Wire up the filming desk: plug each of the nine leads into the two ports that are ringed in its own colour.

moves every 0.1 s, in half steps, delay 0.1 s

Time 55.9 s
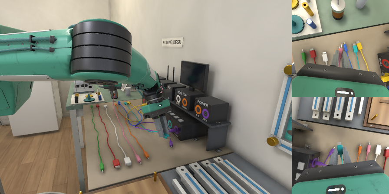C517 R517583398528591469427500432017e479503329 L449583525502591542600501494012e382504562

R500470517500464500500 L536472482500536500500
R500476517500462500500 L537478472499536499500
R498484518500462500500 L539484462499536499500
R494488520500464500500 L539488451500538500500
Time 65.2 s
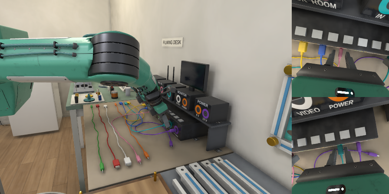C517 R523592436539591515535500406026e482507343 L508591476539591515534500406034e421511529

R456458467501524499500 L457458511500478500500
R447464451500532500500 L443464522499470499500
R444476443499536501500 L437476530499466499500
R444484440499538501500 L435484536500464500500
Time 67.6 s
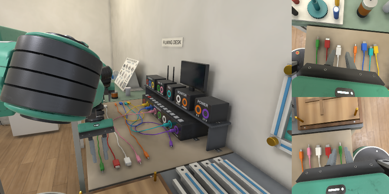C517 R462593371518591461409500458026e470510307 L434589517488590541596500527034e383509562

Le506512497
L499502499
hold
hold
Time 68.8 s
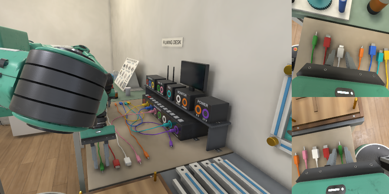C517 R462599371515591460406500465026e470515308 L433599516485590540594500534033e385515561

hold
L497502500499500499467
hold
L497502500500500500500
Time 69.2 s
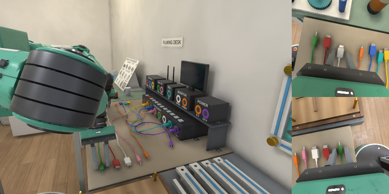C517 R462599371515591460406500465026e470515308 L433599516486591539594500534023e385515561

hold
L501492501500504500500
L501476501500510500500
L507458499501518499500
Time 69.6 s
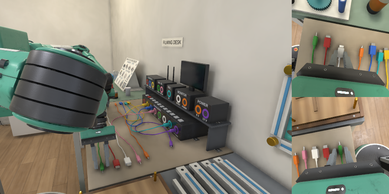C517 R462599371515591460406500465026e470515308 L433598517486591540595500532020e385515561

L518448499501528499500
L530450502500534500500
L538458502500536500500
L544462502500536500500
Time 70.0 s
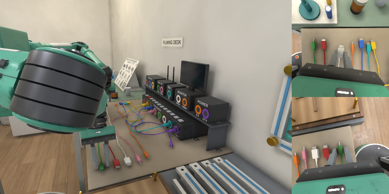C517 R462599371515591460406500465026e470515308 L438588517496591542599500511020e383509562

L544464502500536500500
L544464499500536500500
L544466491500536500500
L547472479500536500500e521478487
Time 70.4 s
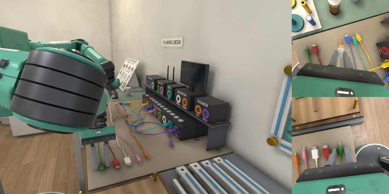C517 R462599371515591460406500465026e470515308 L448580517507591542599500483020e384504561

L550478465499538499500
L553484448499538499500
L556490431501536499500
L556496417501534499500
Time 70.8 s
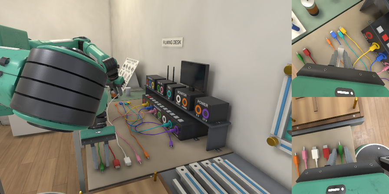C517 R462599371515590460406500465026e471514308 L459576508518591538590500457020e390501558

L555500410500532500500
L553502409500532500500
L555502407499532499500e564498440
L552502407499532499500e560498438
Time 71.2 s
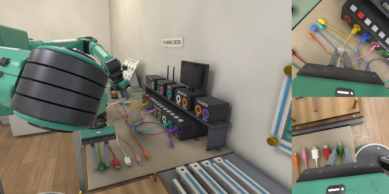C517 R462599371515591460406500465026e471514308 L472577488527591533577500436020e405501547

L552502407499532499500e554506441
L553504409500530500500
L555504410500530500500
L557506410499530499500
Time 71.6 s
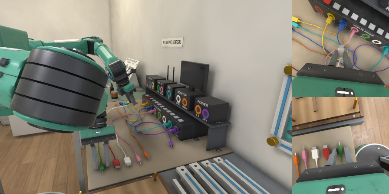C517 R462599371515591460406500465026e471515308 L484578468533591526560501420020e418501533

L560512416499530499500
L567520426499526499500
L576528437500520497500
L575536454500516497500
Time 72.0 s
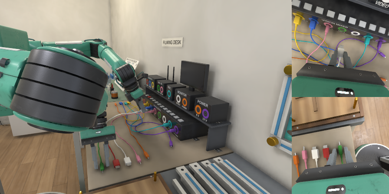C517 R462599371515591461406500465026e471515308 L498581450538591518542500409020e427505518

L570540477500510497500
L555538496499506499500
L541530507
L524518510
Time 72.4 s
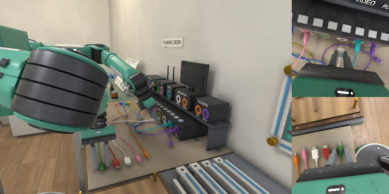C517 R462599371515591461406500465026e471515308 L512590445540591514535500406020e432513507

L507506507501500499500
L499500504
hold
hold
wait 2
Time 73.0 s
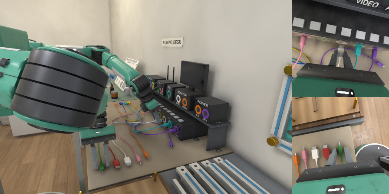C517 R462599371515591461406500465026e471515308 L515591446540590515535500406020e433514505

L497498503
hold
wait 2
L500498503
L503498506500502500500
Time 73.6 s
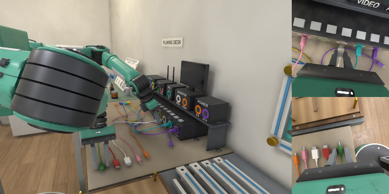C517 R462599371515591461406500465026e471515308 L515591446540590515535500406020e433514505

L506498506
L507498504
L507498504
L508498506
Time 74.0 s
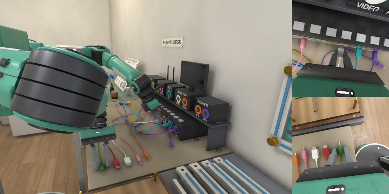C517 R462599371515591461406500465026e471515308 L516591447540590515534500406020e433515505

L510498507
L513498507
L514498509
L515500510
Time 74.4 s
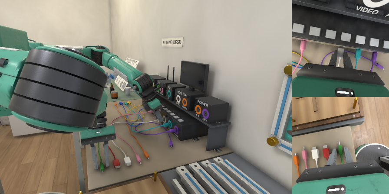C517 R462599371515591461406500465025e470515308 L517591447539591514534500406020e433515504

L520500512500500497500
L524500513
L523500512
L527500513
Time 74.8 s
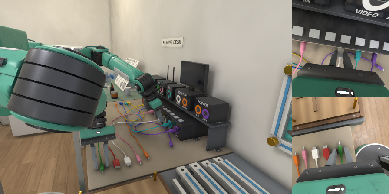C517 R462599371516591461406501465025e470515308 L518591448538591514534500406020e433516504

L531500514
R501500501 L501500501500500497500
hold
R501500501 L501500501
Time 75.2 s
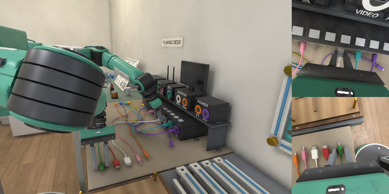C517 R462599371515591460406500465026e470515308 L518591448538592514534500406020e433516503

R500500500
hold
hold
L503500503500500494500
L500500503
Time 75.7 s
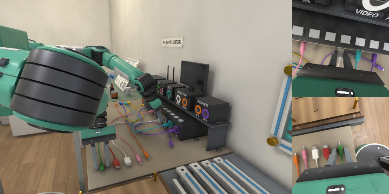C517 R463599371515591461406500465026e471515308 L518591448538591514534500406020e433515504

hold
hold
R500500500500500497474 L500498503500500500510
L500498503500500500507
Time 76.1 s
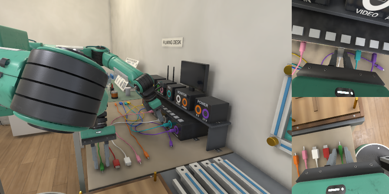C517 R463599371515591461406500465026e471515308 L519591448540591514534500406021e433515505

hold
hold
R500490500500496500500 L493490499501498499500
R500472500500490500500 L486472497501492499500
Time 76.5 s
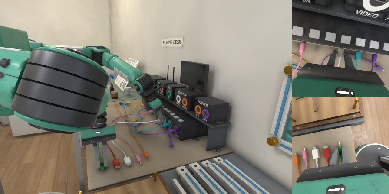C517 R463599371515591461407500464012e471515308 L519591448540591514534500406027e433515504

R507454507500480500500 L473460510500484500500
R522446517500470500500 L460458531500476500500
R539450529499466499500 L454466553500470500500
R549456536499464499500 L453480566500466500500
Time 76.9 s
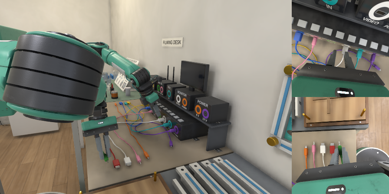C517 R467589373522591464414500449012e470510307 L513584452538590520547500412027e432510508

R553460537500462500500 L454486573500464500500
R556462537501462499500e503470511 L453488574500464500500
R553464537501462499500 L451488573500464500500
R548466543500462500500 L451490573499464501500
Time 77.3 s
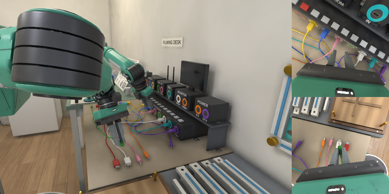C517 R479581381531591472432501427012e471504309 L503581468531590529569500427027e427506519

R542470551500462500500 L453492574500464503500
R536478560499462499500 L454494576501464501500
R528484568500462497500 L453498574500464500500
R518490575501460499500 L453500574500464500500
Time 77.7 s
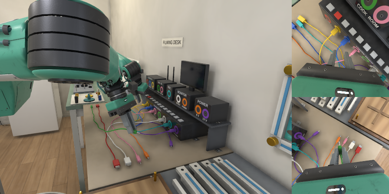C517 R488576393538591481456500410012e473500313 L493579484522590537586500449027e421505529

R510496582500462500500e522494557 L453502574500464500500
R508500588500462500500e522492562 L454504573500464500500
R506502592501462499500 L454508573501464501500
R503504592501462499500 L454510573501464501500
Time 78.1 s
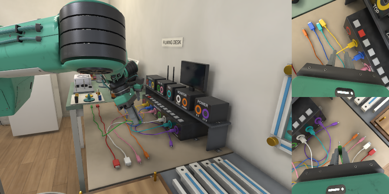C517 R491576414542591495487500401012e478498328 L482581502510590542597500477027e411506541

R502504591500462500500 L454512573500464500500
R503504592500462500500 L454514573500464500500
R509508595501462499500 L454514573500464500500
R516514599501464499500 L454514573500464500500
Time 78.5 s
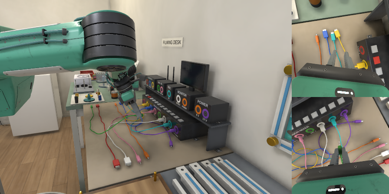C517 R492577432542591505512500401012e481499339 L474584516499591542600500501027e404507548

R524522599500470500500 L458520566500466500500e469510525
R536530597501478501500 L468526551501468501500e484514513
R543538584501486501500 L480532531501472501500e496516504
R547540563501490499500e500520540 L490532513500480500500e504520496
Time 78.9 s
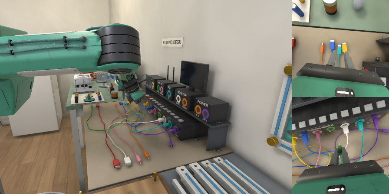C517 R499583454539591514532500405012e482503355 L466589530488590541596501526027e397509554

R543536541501494499500e498526547 L496522501501488499500
R537528523
R524518510 L500498497500500500500
R510506502 L500496497
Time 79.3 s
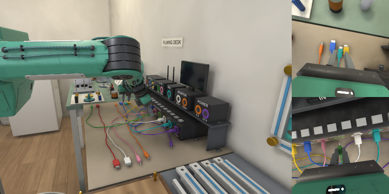C517 R507591462539591515536500407012e482508366 L465593531486590540594500534027e397512554

hold
hold
L499498499
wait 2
R499498496 L499498496
hold
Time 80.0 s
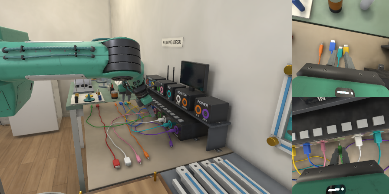C517 R508592463539591516536501407012e482509366 L466593531486590540594500533027e397512554

hold
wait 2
R500500497
R503502497499500499500
R507502499
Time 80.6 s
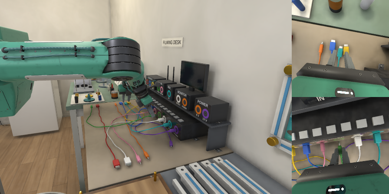C517 R508592462539591515536500407012e482509366 L466593530486590540594500533027e397512554

R507500501
R510498502
R510498502
R510498502
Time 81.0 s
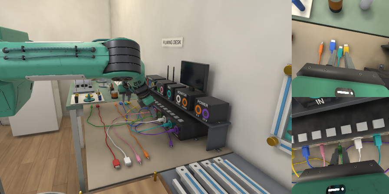C517 R510592463539591515536500407012e482509367 L466593530486590540594500533027e397512554

R511498503
R511498503
R511500503
R514500503
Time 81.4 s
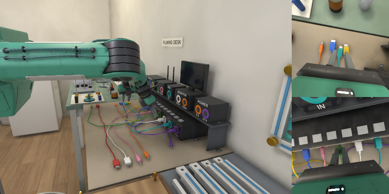C517 R512592463539591515536500407012e482510368 L465593530486590540594500533027e397512554

R516500504
R516500504
R518500504
R523500506
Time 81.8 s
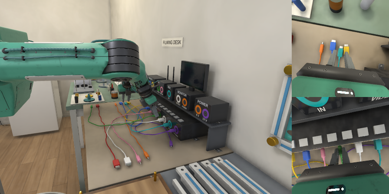C517 R513592464538591514536500407012e482510369 L465593530486590540594500533027e397512554

R527500507
R532500510
R503500500501500499500
hold
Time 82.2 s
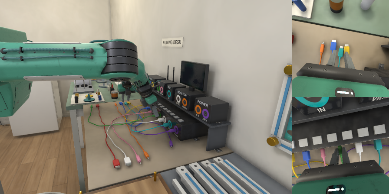C517 R513592464537592513536499407012e482511370 L465593530486590540594500533027e397513553

hold
hold
hold
hold
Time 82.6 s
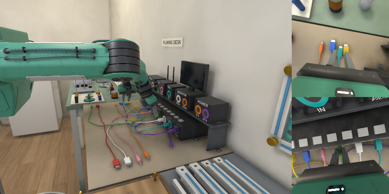C517 R513592464538592514535500407012e482510369 L466593530486590540594500533027e397512554

R503500500503500494500
hold
hold
hold
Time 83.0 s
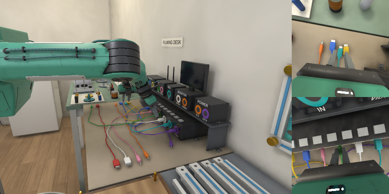C517 R513592464539591515536500407012e482510368 L466593530486590540594500533027e397512554

L504498499496496499485
L510500496492494497500
L517502495486490494500
L520502495483486491500
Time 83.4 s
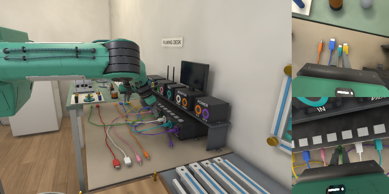C517 R513592464539591515536500407012e482510368 L468594530486593534593500538012e397513554

L523502495482486490500
L523504495482486490500
L517508495487488493500
L511512497492492494500
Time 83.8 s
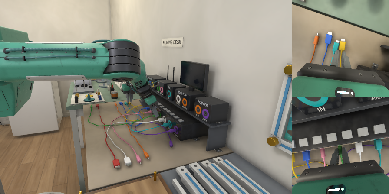C517 R513592464539591515535500407012e482510368 L472595529489597521589500546012e396515555

L506516497
L500518500
L499512499500500500500
L501504499
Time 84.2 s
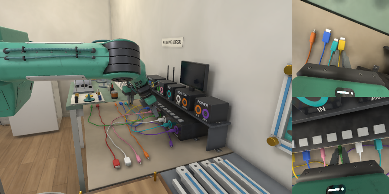C517 R513592464539591515535500407012e482510368 L473598529490598518587500548012e396518554

L508498503
L517498509
L521498510
L521498510
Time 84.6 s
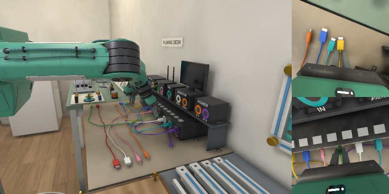C517 R513592464539591515535500407012e482510368 L476599530490598518587500549012e397518554

hold
L503496500
L497482497
L493468496501502501500
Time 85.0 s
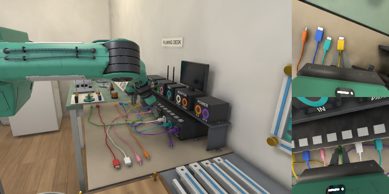C517 R513592464539591515535500406012e482510368 L478598531490598518587500548012e399519552

L477472497510506504500
L462486495517510509500
L458492494521512510500
L459494493521514510500
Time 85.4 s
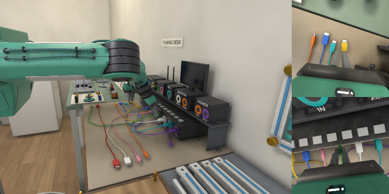C517 R513592464539591515535500406012e482510368 L473594531487595527590500544012e397515553

L466496494517512509500
L475496497513506507500
L487496498
L496498499501502501500
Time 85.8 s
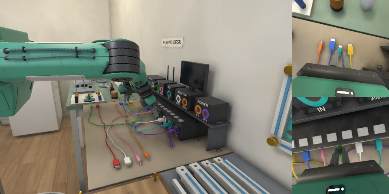C517 R513592464539591515535500406012e482510368 L466593530485591539593500537012e397513553

hold
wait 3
L499498496
L499500496
hold
